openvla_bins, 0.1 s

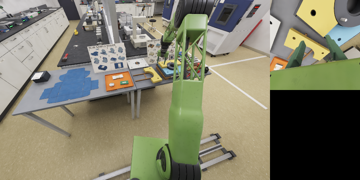R 296 -307 1032, 1 67 74, 94 24 -23, 64. Base. Head 5 49. Camera 704, 0 -66 -75

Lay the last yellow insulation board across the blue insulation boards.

115 136 121 129 109 107 158 128 128 128 128 128
